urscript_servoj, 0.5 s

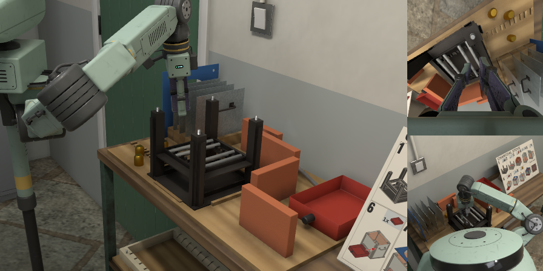R joints 67 112 -55 119 -56 100 -123, 573 27 203, 10 7 -99, -14 99 6, 17. Torso joints 605. Base. Camera 584 -1095 600, 4 92 -39, 100 -3 4
servoj([1.1629, 1.9548, -0.9635, 2.0852, -0.9719, 1.7452, -2.1473])
rq_move(218)
set_torso([0.605])
set_base([0.000, 0.000, 0.0000])

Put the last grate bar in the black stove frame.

servoj([1.1634, 1.9533, -0.9642, 2.0847, -0.9727, 1.7454, -2.1495])
rq_move(219)
set_base([0.025, -0.031, -0.0020])
